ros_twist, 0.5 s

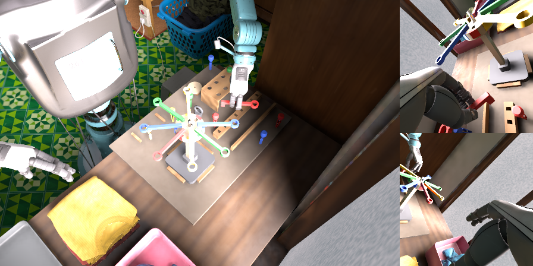R 447 -282 352, 26 22 -94, 72 61 34, 96, tips 15 -12 123, 21 106 124, 4 106 125. L 514 275 189, 0 1 -100, -68 74 1, 5, tips 15 -37 124, 21 -56 126, 4 -57 125. Base. Camera 879 -238 991, -37 37 -85, 68 73 2

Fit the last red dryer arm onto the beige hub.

right_twist: {linear: {x: 0.000, y: 0.000, z: 0.000}, angular: {x: 0.00, y: 0.00, z: 0.00}}
right_gripper: {position: 0.096}
right_thumb: {thumb_x: 0.000, thumb_y: 0.000, thumb_z: 0.000}
right_index: {index_x: 0.000, index_y: 0.000, index_z: 0.000}
right_middle: {middle_x: 0.000, middle_y: 0.000, middle_z: 0.000}
left_twist: {linear: {x: -0.016, y: -0.132, z: 0.140}, angular: {x: -0.01, y: -0.01, z: 1.20}}
left_gripper: {position: 0.000}
left_thumb: {thumb_x: 0.000, thumb_y: 0.000, thumb_z: 0.000}
left_index: {index_x: 0.000, index_y: 0.000, index_z: 0.000}
left_middle: {middle_x: 0.000, middle_y: 0.000, middle_z: 0.000}
cmd_vel: {linear: {x: 0.000, y: 0.000}, angular: {z: 0.000}}
